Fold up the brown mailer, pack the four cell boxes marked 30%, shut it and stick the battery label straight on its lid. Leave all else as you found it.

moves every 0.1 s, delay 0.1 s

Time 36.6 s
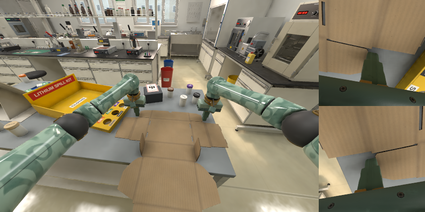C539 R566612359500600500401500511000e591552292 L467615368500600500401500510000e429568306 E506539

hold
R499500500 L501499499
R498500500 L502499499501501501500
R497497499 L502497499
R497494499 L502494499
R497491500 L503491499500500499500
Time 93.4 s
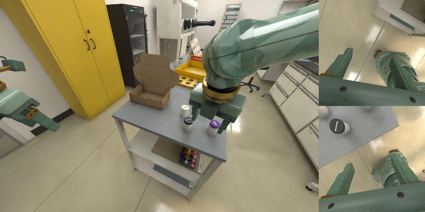C539 R538564307513598515576500435070e589489267 L417562302504598520598500481070e361537251 E506539

B502439546
B502438546
B502438547
B502436548
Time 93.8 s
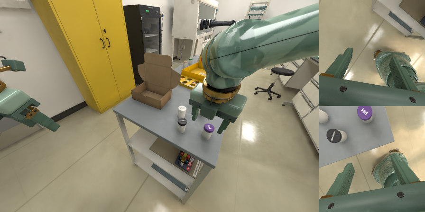C539 R538564307513598515576500435070e589489267 L417562302504598520598500481070e361537252 E506539

B503434549
B503433550
B503432551
B502432551
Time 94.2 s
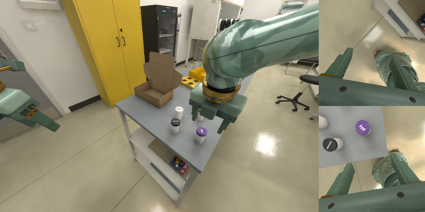C539 R538564307513598515576500435070e589489267 L417562302504598520598500481070e360537252 E506539

B503432551
B503432551
B503432551
B503431551
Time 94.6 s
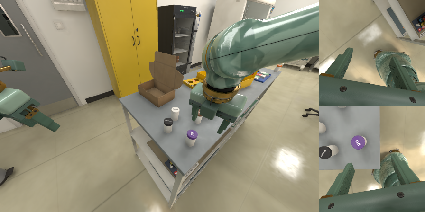C539 R538564307513598515576500435070e589489267 L417562302504598520598500481070e360537252 E506539

B502432551
B502433551
B503433550
B503434549
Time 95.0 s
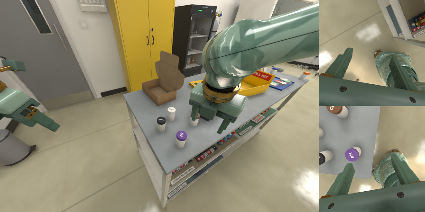C539 R538564307513598515576500435070e589489267 L417562302504598520598500481070e360537252 E506539

B502434549
B502436548
B502438547
B502440545
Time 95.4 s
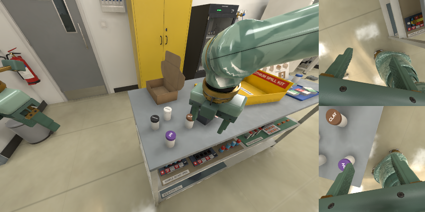C539 R538564307513598515576500435070e589489267 L417562302504598520598500481070e361537252 E506539

B502441544
B502442543
B502444541
B502447540
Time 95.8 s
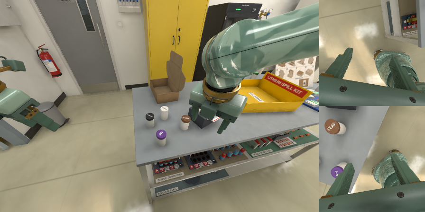C539 R538564307513598515576500435070e589489267 L417562302504598520598500481070e361537251 E506539

B502450538
B501452536
B501454534
B501457532
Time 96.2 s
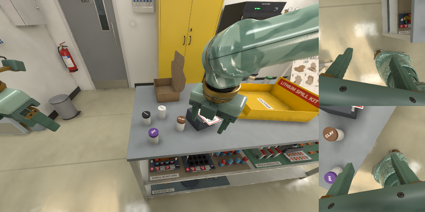C539 R538564307513598515576500435070e590489267 L417562302504598520598500481070e361537251 E506539

B501459531
B501463528
B500466525
B500469523
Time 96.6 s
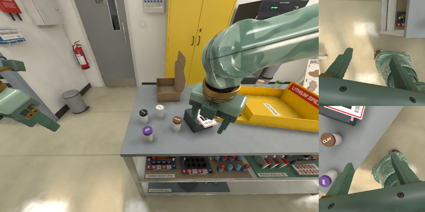C539 R538564307513598515576500435070e590489267 L417562302504598520598500481070e362537250 E506539

B500472521
B500475519
B500479516
B501482513
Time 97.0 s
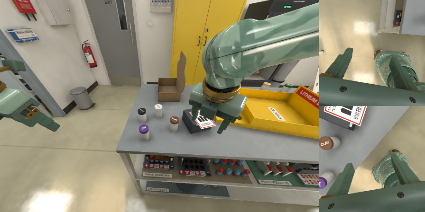C539 R538564307513598515576500435070e590489267 L417562302504598520598500481070e362537250 E506539

B501485510
B500489508
B499493506
B500496503
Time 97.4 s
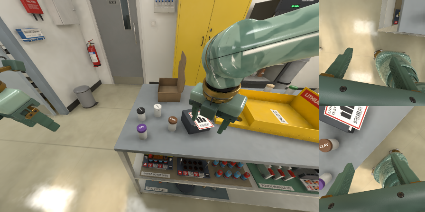C539 R538564307513598515576500435070e591489268 L417562302504598520598500481070e363537249 E506539

hold
B500496500
B500492500
B501488500
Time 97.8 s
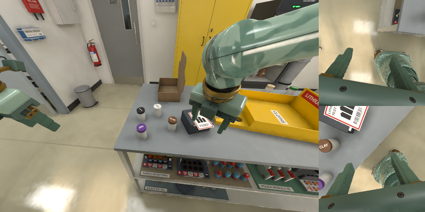C539 R538564307514598515576500435070e591489268 L417562302504598520598500481070e363537249 E506539

B501484500
B501480500
B501476500
B502472500
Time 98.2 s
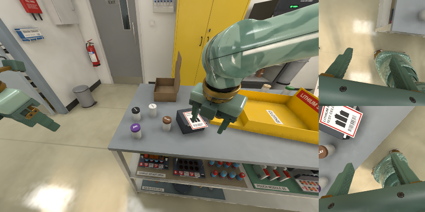C539 R538564307513598515576500435070e590489268 L417562302504598520598500481070e362537249 E506539

B502468500
B502464500
B502461500
B502457500
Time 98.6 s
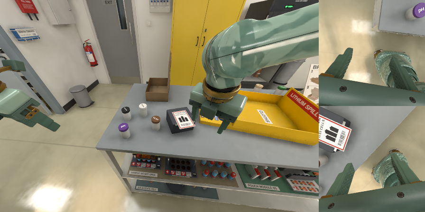C539 R538564307513598515576500435070e589489268 L417562302504598520598500481070e361537249 E506539

B503454500
B503451499
B503448499
B503445500
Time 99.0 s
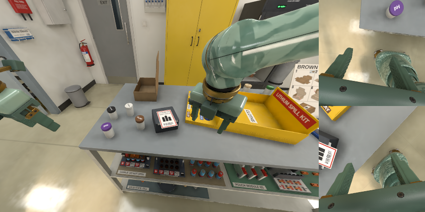C539 R538564307513598515576500435070e589489268 L417562302504598520598500481070e361537249 E506539

B503443500
B503440500
B504438500
B504436500
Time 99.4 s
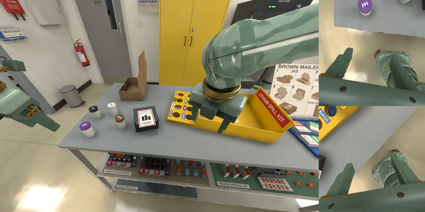C539 R538564307513598515576500435070e588489268 L417562302504598520598500481070e360537249 E506539

B504435499
B504433499
B504432500
B503431500
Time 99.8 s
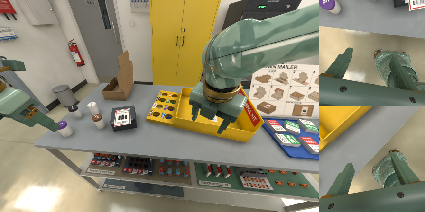C539 R538564307513598515576500435070e588489268 L417562302504598520598500481070e360537249 E506539

B504430500
B504429500
B504429500
B504429500
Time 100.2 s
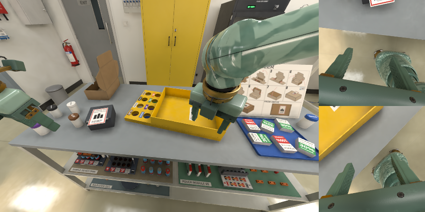C539 R538564307513598515576500435070e587489268 L417562302504598520598500481070e359537249 E506539

B504429499
B504430499
B504430500
B504432500
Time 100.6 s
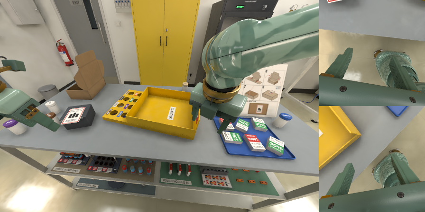C539 R538564307513598515576500435070e587489268 L417562302504598520598500481070e359537249 E506539

B504432500
B504434500
B503435500
B503437499
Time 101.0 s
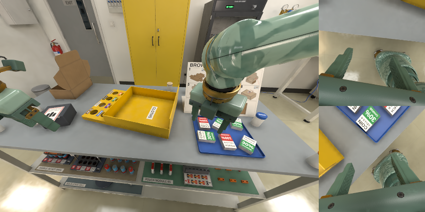C539 R538564307513598515576500435070e588489268 L417562302504598520598500481070e360537249 E506539

B503440499
B504442500
B504444500
B503447500
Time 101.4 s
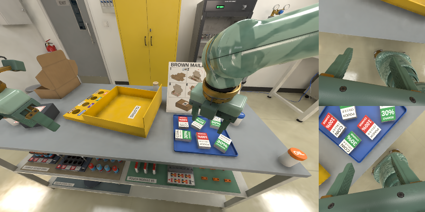C539 R538564307513598515576500435070e588489268 L417562302504598520598500481070e360537249 E506539

B502450500
B503453500
B503455500
B502458500
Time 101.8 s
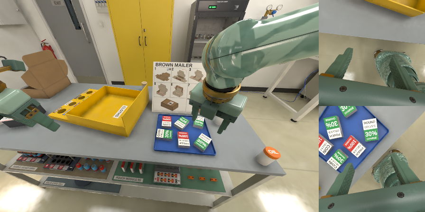C539 R538564307513598515576500435070e589489268 L417562302504598520598500481070e361537249 E506539

B502463500
B502466500
B502470500
B501473500
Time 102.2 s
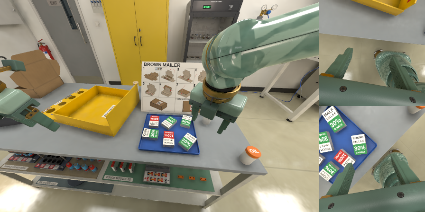C539 R538564307513598515576500435070e590489268 L417562302504598520598500481070e362537249 E506539

B501478499
B501482499
B501486500
B501489500
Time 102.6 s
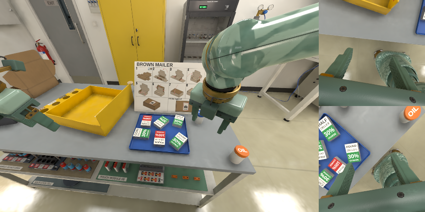C539 R538564307513598515576500435070e590489268 L417562302504598520598500481070e362537249 E506539

B500493500
hold
hold
hold
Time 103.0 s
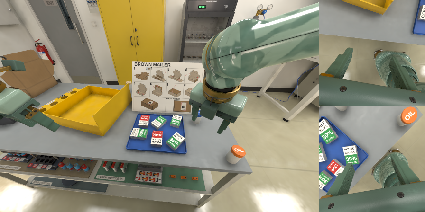C539 R538564307513598515576500435070e591489268 L417562302504598520598500481070e363537249 E506539

hold
hold
hold
hold
R484514503500501500500
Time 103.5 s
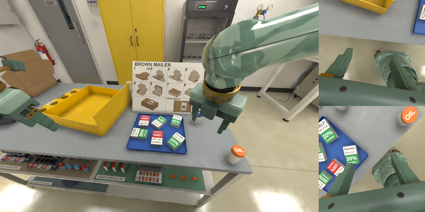C539 R538564307513598515576500435070e591489268 L417562302504598520598500481070e363537249 E506539

R468529507500502500500
R461535509500503500500
R461535508500503500497
R462534507501502501500
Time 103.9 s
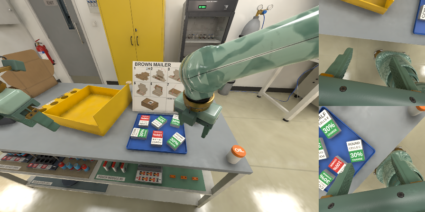C539 R527574310514598515574499433070e579492277 L417562302504598520598500481070e363537249 E506539

R464532507501502501500
R478520504
R492507501
hold
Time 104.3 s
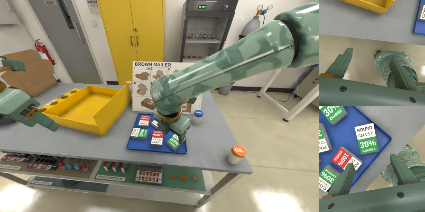C539 R513587313515598514572499430067e564498285 L417562302504598520598500481070e364537249 E506539

hold
hold
hold
R511517511500501500500
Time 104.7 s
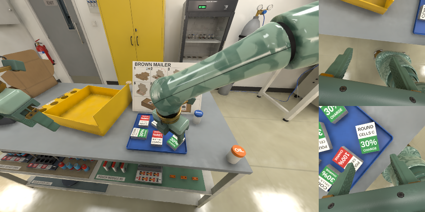C539 R513587313515598515572500430067e564498285 L417562302504598520598500481070e363537249 E506539

R521534521500502500500
R519542519500502500500
R511541512
R504531504
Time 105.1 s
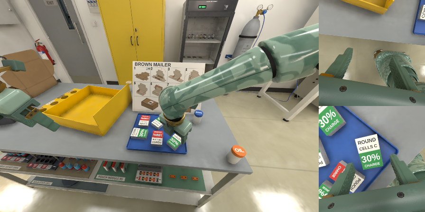C539 R519599320515598514570499429067e566507290 L417562302504598520598500481070e363537248 E506539

R501518500
R501508500
R500502500
hold
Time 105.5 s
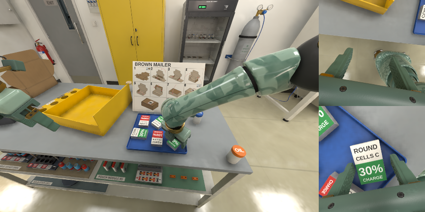C539 R521609322515598514570499429067e566513293 L417562302504598520598500481070e363537249 E506539

R500499499500501501497
hold
R500500500500500500497
hold
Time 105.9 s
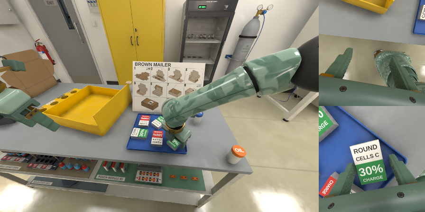C539 R521609321515598514569500428064e566513293 L417562302504598520598500481070e363537249 E506539

R500499499500500500497
hold
R500499500500500500497
R500500500
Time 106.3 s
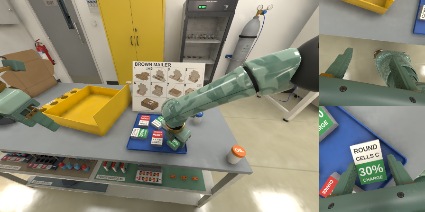C539 R520609321515598514569500428058e566513293 L417562302504598520598500481070e363537249 E506539

R500500499500500500497
hold
R501500500500500500497
hold
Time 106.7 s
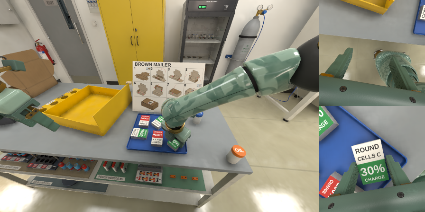C539 R520609321515598514570500428052e566513293 L417562302504598520598500481070e363537249 E506539

R500499500500500500497
hold
hold
R500500499
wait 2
R501483500501500500497
R501468501
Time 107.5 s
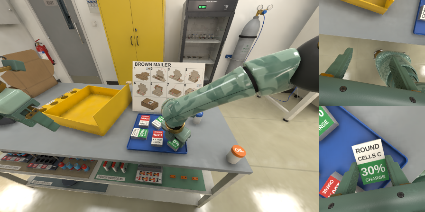C539 R520609322515598514570500428050e566513293 L417562302504598520598500481070e363537249 E506539

R501472504500498500500
R501484510499496500500
R502492519500494500500
R504497527500491500500
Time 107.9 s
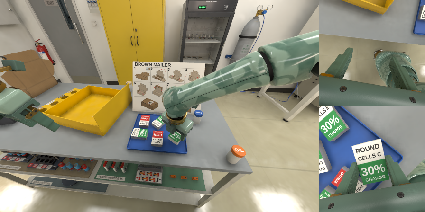C539 R521598324514598515572500430050e569508290 L417562302504598520598500481070e363537249 E506539

R505499533500488500500
R506499537501486500500
R506500538501486500500
R504500537501487500500
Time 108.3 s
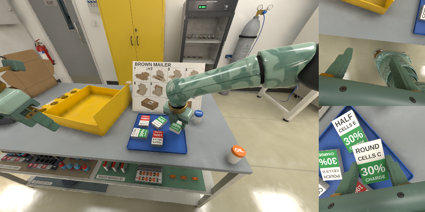C539 R523597338512598517583500444050e571514293 L417562302504598520598500481070e363537249 E506539

R504502532501488500500
R503504524501491500500
R502509514501495500500
R500512505500498500500
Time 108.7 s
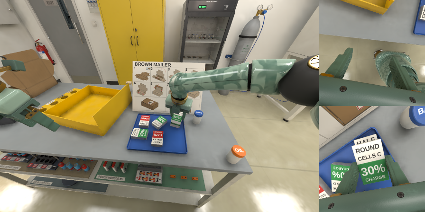C539 R525599352508598519591500459050e571523295 L417562302504598520598500481070e363537249 E506539

R500511501
R500508500501500500514
R500504499
hold
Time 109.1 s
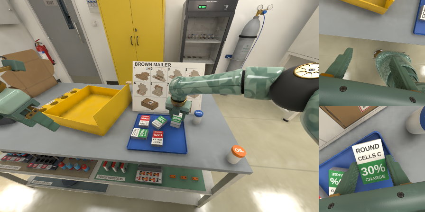C539 R525603353508598519592500461064e570527296 L417562302504598520598500481070e363537249 E506539

hold
R500501500
R500506500
R500511499
